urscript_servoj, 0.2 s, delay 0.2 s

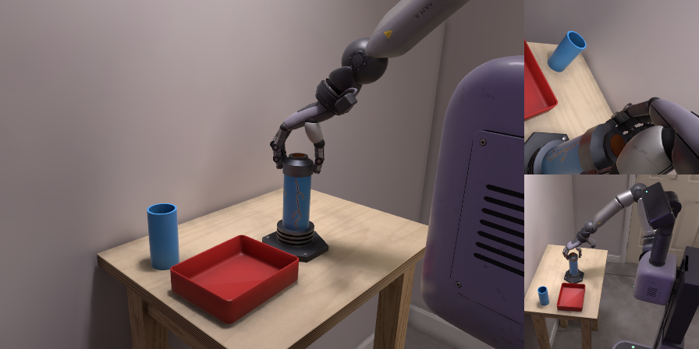R joints 158 25 7 120 147 9 174, 483 -139 160, 0 0 -100, 89 46 0, 53, tips 12 6 105, 18 71 105, 3 72 105, -10 72 102. Torso joints 784. Base. Camera -56 356 380, 75 -58 -31, -61 -79 1
servoj([2.7645, 0.4435, 0.1272, 2.0908, 2.5730, 0.1653, 3.0300])
rq_move(88)
set_thumb([0.012, 0.006, 0.105])
set_index([0.018, 0.071, 0.105])
set_middle([0.003, 0.072, 0.105])
set_ring([-0.010, 0.072, 0.102])
set_torso([0.784])
set_base([0.000, 0.000, 0.0000])

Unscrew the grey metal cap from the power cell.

servoj([2.7625, 0.4445, 0.1291, 2.0868, 2.5731, 0.1681, 3.0295])
rq_move(154)
set_thumb([0.013, 0.030, 0.102])
set_index([0.017, 0.058, 0.105])
set_middle([0.003, 0.065, 0.105])
set_ring([-0.010, 0.065, 0.102])
